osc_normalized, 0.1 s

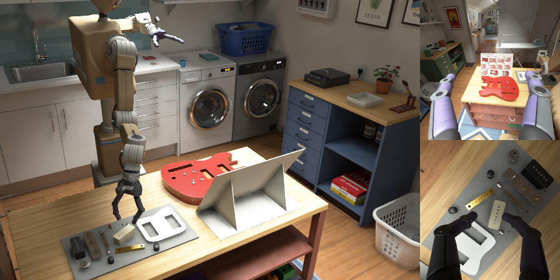R -143 -750 114, -23 -20 -95, -68 73 1, 46, tips 0 -32 146, 0 31 147. L 291 -60 547, 21 -95 -21, -98 -21 0, 126, tips 0 75 146, 0 -74 147. Base. Camera -368 -1826 979, 40 79 -46, 90 -44 3

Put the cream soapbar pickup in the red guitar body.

[-0.003, 0.037, -0.008, 0.025, -0.043, -0.090, 0.27, 0.000, 0.000, 0.000, 0.000, 0.000, 0.000, 0.000, 0.000, 0.000, 0.000, 0.000, 0.000, -1.00, 0.000, 0.000, 0.000, 0.000, 0.000, 0.000, 0.000, 0.000, 0.000]
